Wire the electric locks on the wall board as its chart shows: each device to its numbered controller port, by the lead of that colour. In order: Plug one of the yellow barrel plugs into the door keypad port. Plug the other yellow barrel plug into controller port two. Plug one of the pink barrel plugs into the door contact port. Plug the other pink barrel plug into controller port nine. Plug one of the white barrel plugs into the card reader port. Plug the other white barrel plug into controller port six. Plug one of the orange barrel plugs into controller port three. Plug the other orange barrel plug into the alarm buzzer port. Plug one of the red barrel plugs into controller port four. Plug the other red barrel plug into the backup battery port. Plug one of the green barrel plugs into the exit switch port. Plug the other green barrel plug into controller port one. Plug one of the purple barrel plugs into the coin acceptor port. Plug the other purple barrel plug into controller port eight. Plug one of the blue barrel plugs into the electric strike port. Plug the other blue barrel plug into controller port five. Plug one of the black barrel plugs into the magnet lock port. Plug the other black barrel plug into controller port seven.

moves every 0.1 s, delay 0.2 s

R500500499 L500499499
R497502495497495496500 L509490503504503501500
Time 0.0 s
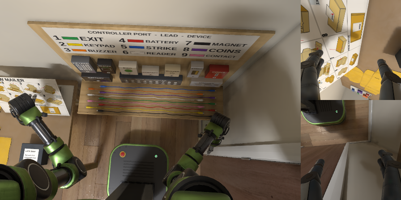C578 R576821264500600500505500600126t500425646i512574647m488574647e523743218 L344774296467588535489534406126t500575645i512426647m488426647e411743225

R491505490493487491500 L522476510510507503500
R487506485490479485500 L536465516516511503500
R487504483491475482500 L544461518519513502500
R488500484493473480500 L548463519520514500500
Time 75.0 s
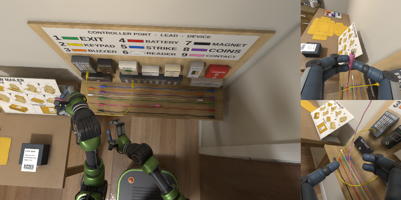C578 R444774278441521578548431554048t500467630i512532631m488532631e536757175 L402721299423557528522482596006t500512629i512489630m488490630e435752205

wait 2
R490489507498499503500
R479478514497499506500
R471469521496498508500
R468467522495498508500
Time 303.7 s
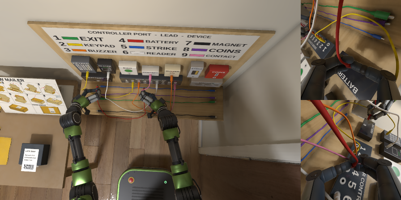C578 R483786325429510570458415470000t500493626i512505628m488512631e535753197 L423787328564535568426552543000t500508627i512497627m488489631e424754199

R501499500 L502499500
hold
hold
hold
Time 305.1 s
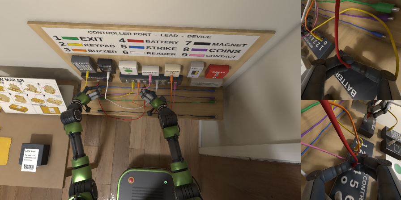C578 R484786329431506572459415468000t500493626i512505628m488512631e534752200 L424787332564536568426553541000t500508627i512497627m488489631e423753203

R501499504 L500499505
R501500504i500493496m500485492 L500500505
R501501505 L500501506
R501501506 L500501506
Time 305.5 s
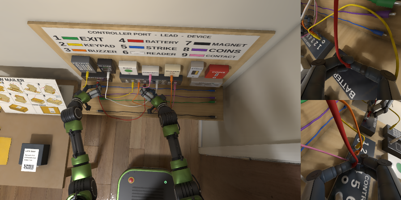C578 R485786331431505573459415468000t500493626i512505628m488512632e534751202 L424787334564536568426553541000t500507626i512497627m488488631e423752205

R502501507 L500501507
R502501508 L500501507
R502501509 L500501508
R501501510 L500501509
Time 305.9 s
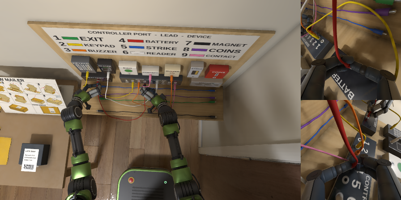C578 R485787332431505573459415467000t500494626i512504628m488513632e534750204 L424788335564536569426553541000t500506626i512498627m488487631e423751207

R501501509 L500500509
R500501507
R500501506 L499500506
R501502506 L500501506
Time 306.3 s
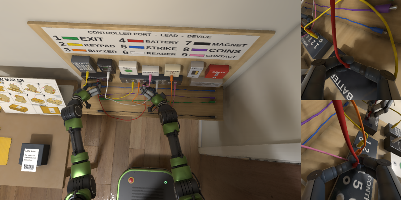C578 R485787334431505573459415467000t500495625i512504628m488514632e533750206 L424788337564536568426553541000t500506625i512498627m488487631e422751209

R502502506 L500502506
R503501506 L501502506
R502500506 L502501505
R501499506 L502500505
L501499505
R501500506 L501500506
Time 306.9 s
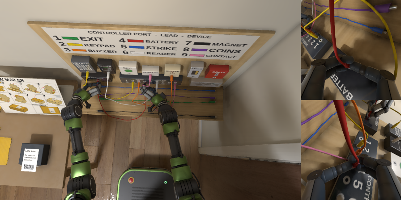C578 R485787334432505573459415467000t500495625i512504628m488514632e533749206 L424788337563535569426553541000t500505625i512498627m488486631e422750209

hold
R501501506
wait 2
R501500504500500501500 L501500504t500491495
R501500502t500502498i500500499m500490495 L501500502t500498498i500497500m500511495
Rt500489503i500512502m500502498 Lt500510502i500486503m500498498
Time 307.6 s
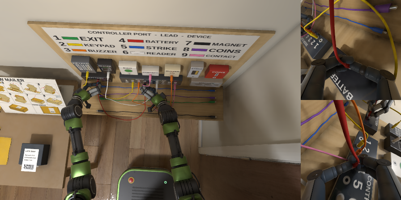C578 R485787334432505573459415467000t500495625i512504628m488514631e533750206 L424788337563536569426553541000t500505625i512498627m488486631e422751209

R501500501500500500500t500481504i500519502m500510499 L501500501t500519504i500484503m500490499
Rt500479504i500521503m500511500 Lt500520504i500479504m500488500
R501498499t500485502i500519503m500509500 L500499498i500481503m500489501
Rt500491501i500513501m500506500 Lt500510503i500490502m500495501
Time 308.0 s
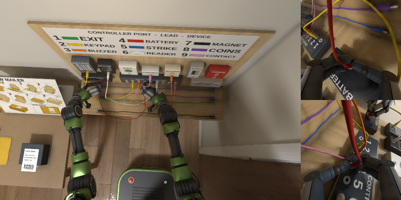C578 R485787334432505573459415467012t500486628i512511628m488518631e533750205 L424788337563536569426553541011t500514627i512489628m488483630e422751208

R501499495t500492500i500505500 L499497496t500507501i500496500m500497500
R504499493t500491500i500505500m500506500 L497496494t500511501i500495500m500494500
R507498490t500496500i500503500 L494495491t500510500
R510498488i500502500 L491494489t500504500i500496500
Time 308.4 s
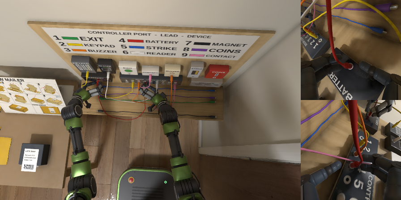C578 R485787334432505573459415467043t500468630i512530631m488528631e534750204 L423788337563536569426553541039t500529630i512473631m488473631e422751207

R511498486t500502500 L490493487t500499500
R511496483 L491491483
R510493478t500501500 L491489478
R508489471 L492485471
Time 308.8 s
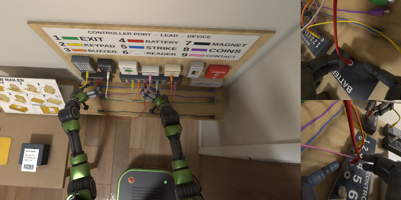C578 R488787331432505573459415467049t500466630i512532631m488532631e535752200 L421786334563536569426553541050t500535630i512469631m488468631e422752205

R506484465 L493481465
R504481461 L494479461
R503480459 L494478460
R502481459 L495478460
